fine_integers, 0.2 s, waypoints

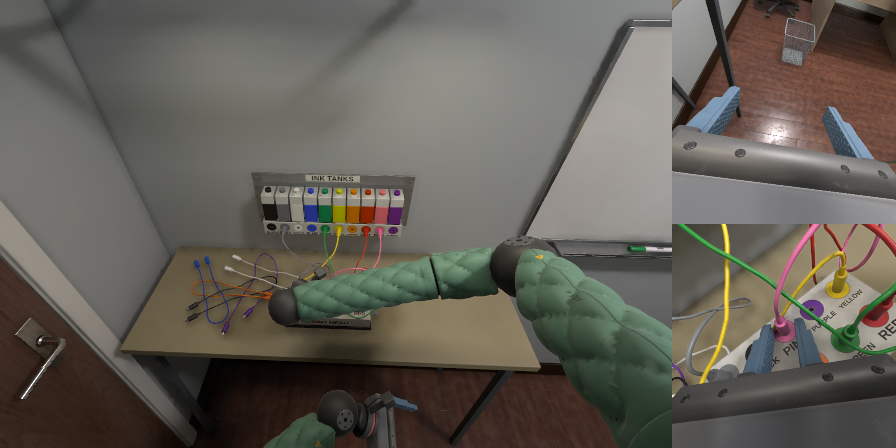R 730 55 919, 70 -40 -59, -50 -87 -1, 25. L 404 -167 812, 0 -87 -50, -100 0 0, 99. Base. Camera 147 5 1672, 76 3 -65, 4 -100 0
72974,5505,91901,25214,-6758,12914,2549,40409,-16709,81237,15835,-15830,9146,9949,0,0,0

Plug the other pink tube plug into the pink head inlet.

72871,5539,92042,25106,-6705,13025,2552,40335,-16747,81252,15844,-15846,9142,9949,3,-1,3
